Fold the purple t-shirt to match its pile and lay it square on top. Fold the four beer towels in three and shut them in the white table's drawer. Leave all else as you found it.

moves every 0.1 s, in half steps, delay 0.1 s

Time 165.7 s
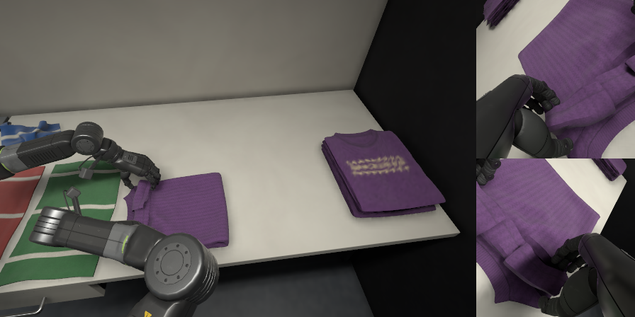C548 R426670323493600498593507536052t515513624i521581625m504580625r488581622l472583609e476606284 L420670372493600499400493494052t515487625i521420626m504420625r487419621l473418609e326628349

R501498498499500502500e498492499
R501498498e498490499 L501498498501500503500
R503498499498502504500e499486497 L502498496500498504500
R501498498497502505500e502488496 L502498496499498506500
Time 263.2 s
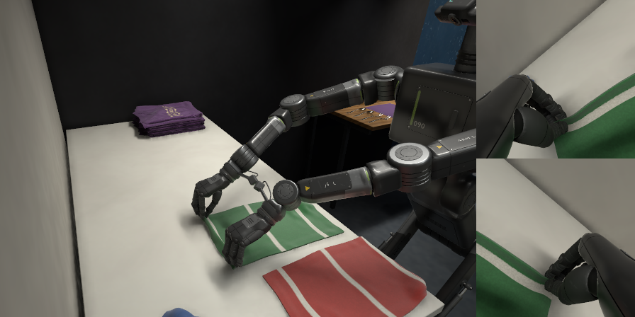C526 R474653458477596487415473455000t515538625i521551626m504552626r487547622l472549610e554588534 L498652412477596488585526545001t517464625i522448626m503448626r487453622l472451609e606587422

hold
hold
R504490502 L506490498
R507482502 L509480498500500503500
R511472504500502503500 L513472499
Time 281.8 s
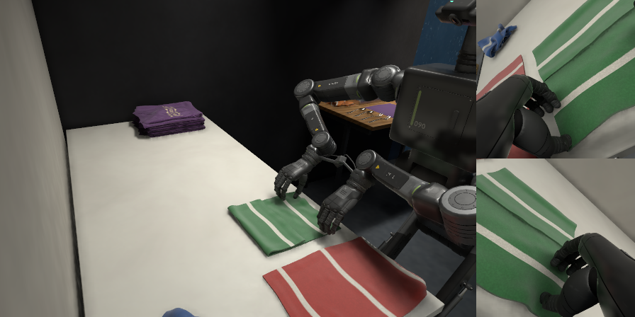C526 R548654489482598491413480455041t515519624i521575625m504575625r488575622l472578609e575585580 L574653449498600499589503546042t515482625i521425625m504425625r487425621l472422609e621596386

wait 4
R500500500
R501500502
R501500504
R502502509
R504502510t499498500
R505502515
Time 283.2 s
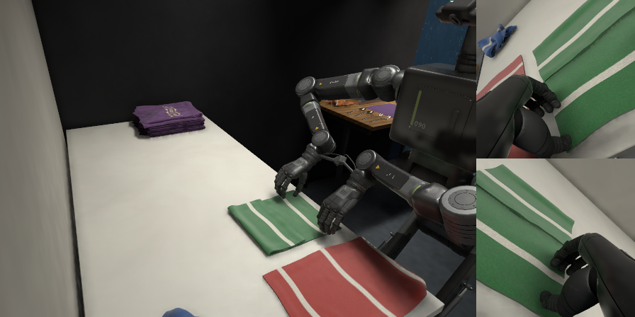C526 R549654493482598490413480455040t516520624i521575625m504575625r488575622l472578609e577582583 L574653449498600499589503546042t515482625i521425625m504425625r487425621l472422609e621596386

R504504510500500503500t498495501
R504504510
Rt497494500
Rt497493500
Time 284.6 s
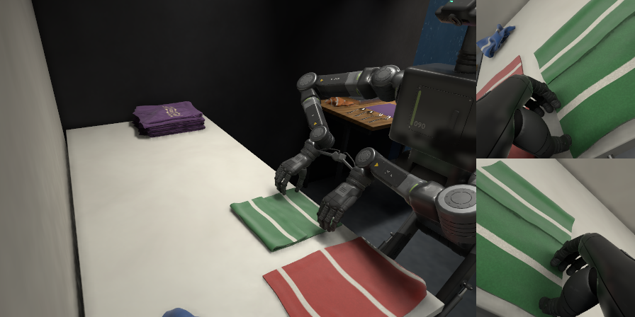C526 R550652497488599494412487454047t513513625i521575625m504575625r488575622l472578609e578578585 L574652452498600499589502546042t515482625i521425625m504425625r487425621l472422609e620596388

R505504515505500488500t501505500 L507504518
R504510510505500490500 L506506513
hold
hold
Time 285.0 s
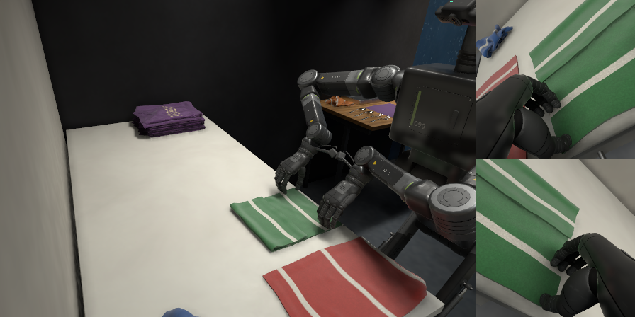C526 R551654501498600499411497454043t514518625i521575625m504575625r488575622l472578609e579576586 L575653456498600499589502546042t515482625i521425625m504425625r487425621l472422609e619598392

hold
hold
hold
L502500499
L500500497
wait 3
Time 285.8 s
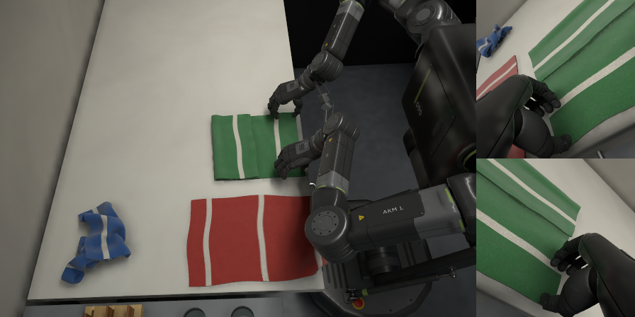C557 R530758459498600500400498499042t514518625i521575625m504575625r488575622l472578609e593681523 L532758409498600500600502501042t515482625i521425625m504425625r487425621l472422609e542703331

R501500498 L500500500
R501502498 L500502500
R501506498 L501504498
R501506498 L501506498
R501504498 L501506498
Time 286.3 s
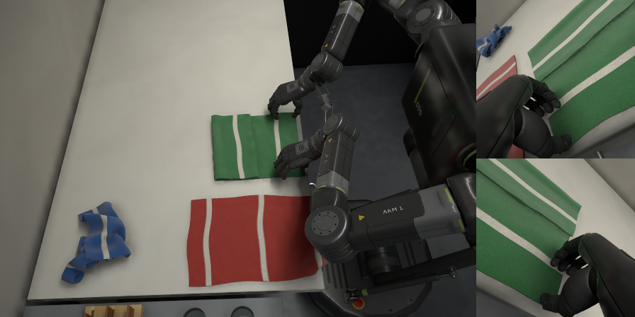C557 R530759459498600500400498499042t514518625i521575625m504575625r488575622l472578609e593681523 L532759409498600500600502501042t515482625i521425625m504425625r487425621l472422609e542703331

R501504498 L501506498
R501506498t501501499 L501506498
Li501500500
R500504500 Lt500499499
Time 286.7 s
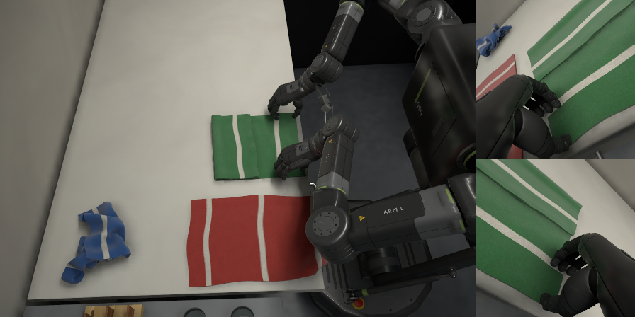C557 R530760459498600500400498499042t514518624i521575625m504575625r488575622l472578609e592681523 L532759409498600500600502501042t515482625i521425625m504425625r487425621l472422609e543704331

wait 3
Rt501503500i500497500m500498500r500496500l500497500 Lt500498500i500503500m500503500r500503500l500504500
Rt501504500i500495500m500496500r500494500l500495500 Lt500496501i500505500m500505500r500505500l500506500
Rm500496500l500495500 Li500505500l500506500
R501504498t500504500i500495500m500496500r500494500l500495500 Lt500496500i500505500m500505500r500505500l500506500
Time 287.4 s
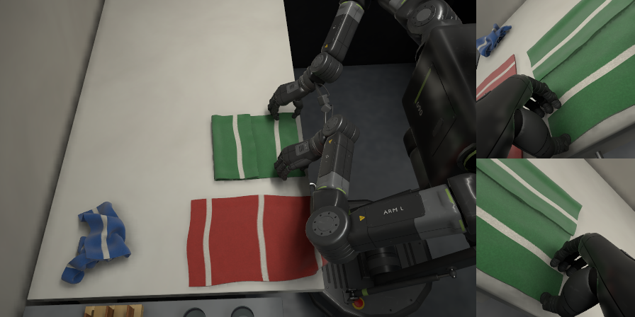C557 R530760459498600500400498499039t515519624i521573625m504573625r488572622l472575609e593681523 L532759409498600500600502501038t515481624i521427625m504427625r487427621l472426609e543704332

Ri500495500m500496501r500494500l500495500 L501506498t500495500i500505500m500505500r500505500l500505500
Rt500503501i500495500m500496501r500494500l500495500 Lt500494500i500505500l500505500
R500506500t500503500i500495500m500496500r500494499l500495500 L501504498i500506500m500504500r500505500l501505500
Rt500504500i500494500m500495500r500494500l500495500 Lt501494500i500506500m500504500r500505500l501505500
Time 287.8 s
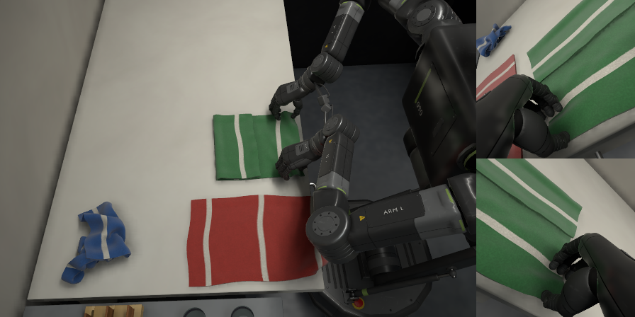C557 R530760459498600500400498499031t515522624i521568626m504568625r488565622l472569609e593681523 L532759409498600500600502501029t514477625i521433626m504433625r487433621l472432609e543704332

R500506500t500506500i500494500m500495500r500494500l501495500 Lt501494500i500506500m500504501l500505500
R500504500i500494500m500495500r500495500l501495500 Lt501494500i500506500m500504501r500505500l500504500
Rt500505500i500494500m500495500r500494500l500495500 Lt500494499i500506499m500505500r500505500l500504500
Rt500506500i500493500m500495500r500494500l500495500 Lt500494500i500507500m500505500r500505500l500505500
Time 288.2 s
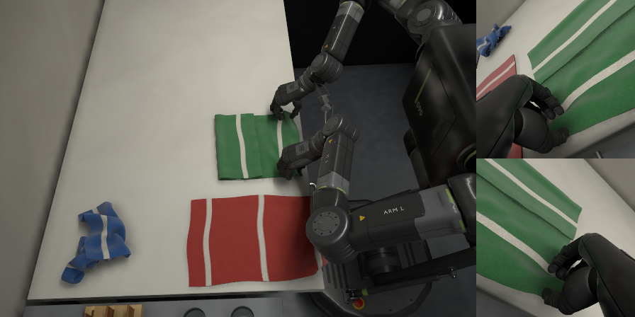C557 R530760459498600500400498499021t515526624i521562626m504562625r488558622l473563609e593681523 L532759409498600500600502501017t515471625i521439626m504438625r487439621l472438609e543704332

Rt500506500i500493499m500495500r500495500l500495500 Lt500494500i500506500m500505500r500505500
Rt500506500i500493499m500495500r500494500l500495500 Lt500494500i500507500m500505500r500505500l500505500
Rt500506500i500493499m500495500r500495500l500495500 Lt500498499i500504499m500506500r500505500l500505500
Rt501507499m500495500l500495500 Lm500506499r500505500l500505500
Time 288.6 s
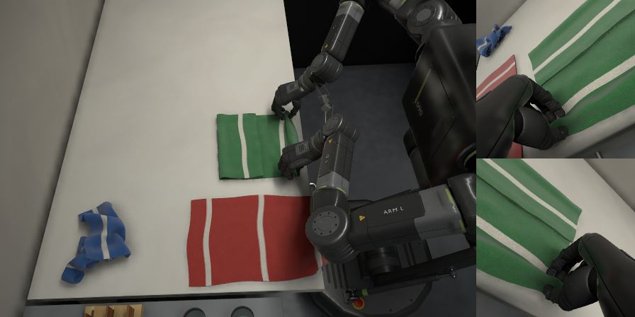C557 R530760459498600500400498499010t514531625i521555626m504556625r488551622l472556609e593681523 L532759409498600500600502502011t515469626i521443627m504442626r487445622l472444609e543704332

Rt501503499i500493499m500495500l500495500 Lt500493498i500506498m500502499r500506500l500505500
Ri500493498m500495500l500496500 Lt502480494i499512496m500503497
Ri500498499m500494499 Lt503468488i498518493m500506496
Rt501509498i499496498m500498499 Lt504462482i498521490m500509495
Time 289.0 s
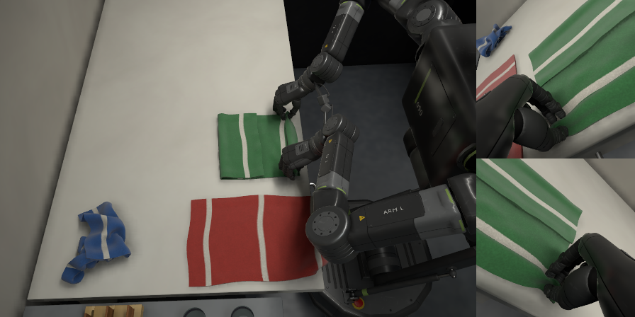C557 R530760459498600500400498499005t514532625i521551626m504552626r488547622l472550609e593681523 L532759409498600500600502502006t515467625i521447626m504445625r487452622l472450609e543704332

Rt503522493i498489496m500496497
Rt504534486i498482492m500493495 Lt505465483m501508496
Rt505536483i498480491m501491495
Rt506536483i499480490m501490495 L499506497m501509496
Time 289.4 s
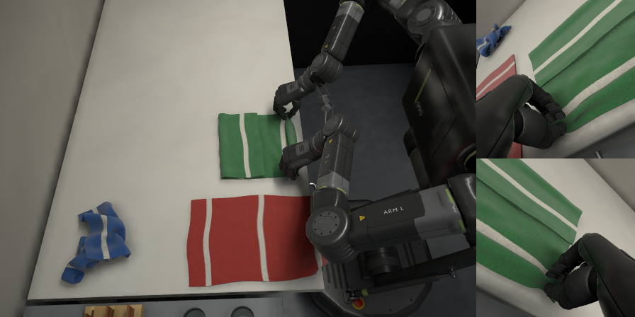C557 R530760459498600500400498499001t514534624i520550625m504551625r488547622l472549609e593681523 L532759409498600500600502501002t515464624i521448626m504445624r487452622l472451609e543704332

hold
hold
Rt505536483m501489495 Li498521491
R500506500 L499504497
Ri498479490 Lt504465483
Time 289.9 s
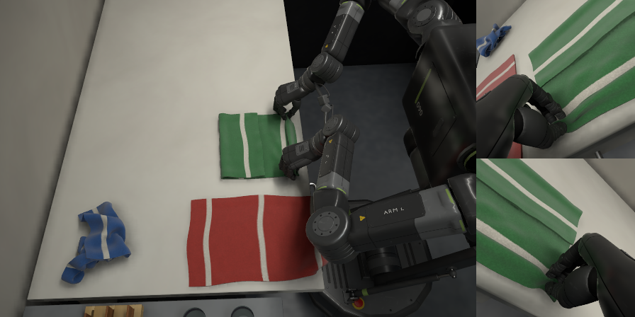C557 R530760459498600500400498499000t514535624i520550625m503551625r488547622l472549609e593681523 L532759409498600500600502501002t516464624i521448626m504446625r487452622l472451609e543704332

Lt504464482i497521490m501509496
L501506498
Rm502489495
Rt505537482
R500504500
Rm501489494 L501504498
hold
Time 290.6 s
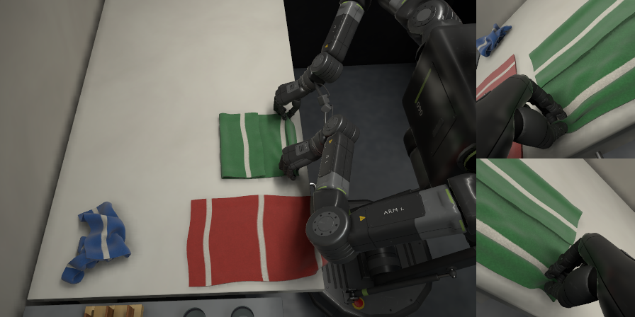C557 R530760459498600500400498499000t515535624i522549625m504550626r488547622l472549609e593681523 L532759409498600500600502502002t516464624i522449626m505446625r487452622l472451609e543704332

Ri496479489 L501506498
hold
hold
R501506498
L501504498
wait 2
R500498500 L501498498
R498490499499500497500 L499490497
R494478498 L494478498501500498500
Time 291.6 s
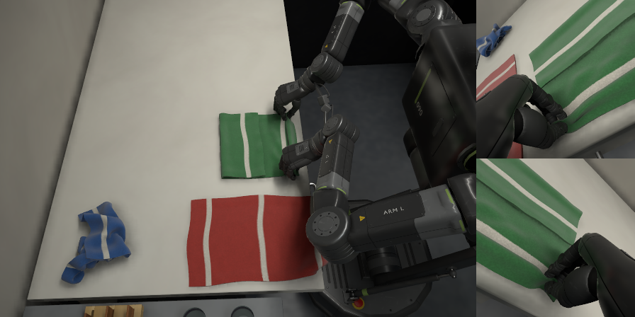C557 R530759459498600500400498499000t515536624i522550626m503550625r488547622l472549609e593681523 L532759409498600500600502502002t516464624i522448626m505446625r487452622l472451609e543704331

R491468496499500497500 L490468498499500497500
R486460497500500496500 L486462497500500496500
R481456499500500494500 L481458499500500496500
R470456499500500494500 L473456497500500494500e486470497
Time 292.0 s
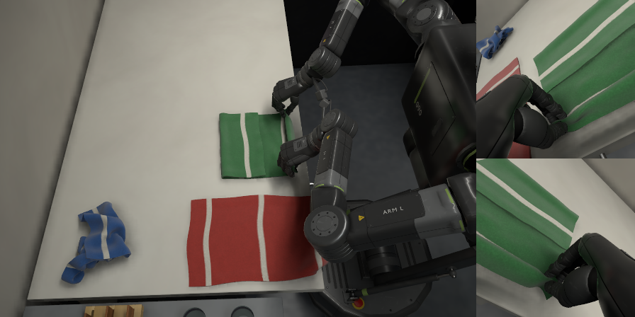C557 R528754459500600499400500499000t515536624i522550626m503550625r488547622l472549609e592679523 L530754409500600500600500502002t516464624i522448626m505446625r487452622l472451609e541701331

R464460498500500494500 L467460497501500492500e486468497
R460464498501500492500 L460464497499500491500
R458470498500500489500 L458472498499500491500
R453476498499500491500 L455476499501500492500
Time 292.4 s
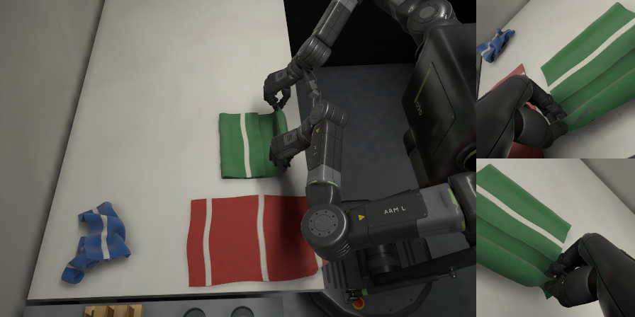C557 R522746459505600500400505499000t515536624i522550626m503550625r488547622l472549609e589678523 L524746409505600500600495502002t516464625i522449626m505446625r487452622l472451609e539695330

R449482498499500491500 L451482497502500490500
R449488498501500492500 L451488497502500490500m500509496
R450496496501500492500 L453498498499500491500
R451506499501500492500 L453506498499500493500
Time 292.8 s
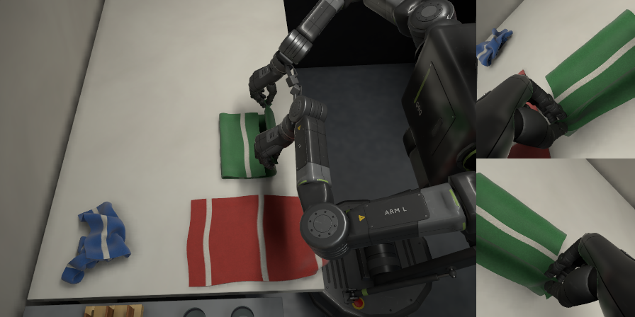C557 R511742459512599500401512499000t515536624i522550626m503550625r488547622l472549609e581680520 L514742408512599500599488502002t516465625i522449626m505446625r487452622l472451609e538692329

R451514499500500494500e463508480 L453514498500500494500t504463482m500509496
R453518498500500496500 L455520499
R458522498 L458524498501500498500
R464528498 L465526496i496521490e500502511
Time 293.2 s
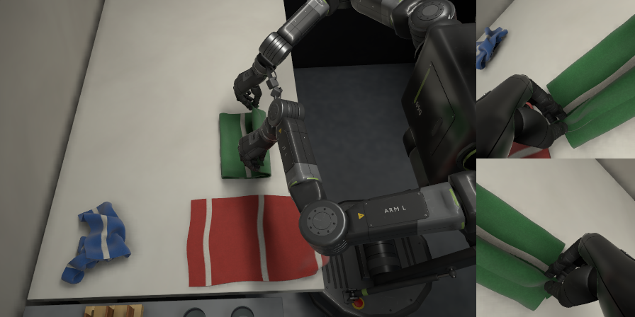C557 R501745459518598500402518499000t515536624i522550626m503550625r488547622l472549609e572682515 L504745408517599500598483502002t516465625i522449626m505446625r487452622l472451609e537692331

R468530500 L468530498e502502512
R472530499 L475530498m500510496
R479528498 L481528499
R488524497 L488524497t503462482
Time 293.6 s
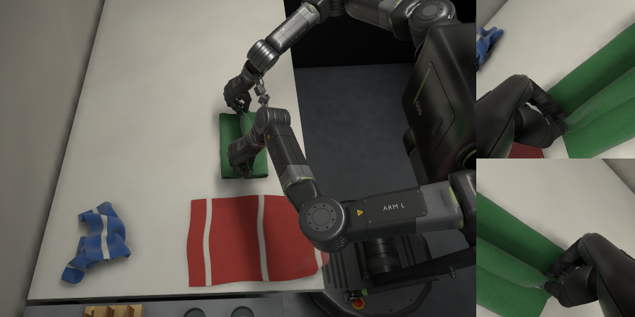C557 R493751459518598500402518499000t515536624i522550626m503550625r488547622l472549609e568685511 L497751408518598500598482501002t516464625i522448626m504446625r487452622l472451609e538693333

R493516497 L493516497
R496506498
L501500498i496522490m501510495
hold
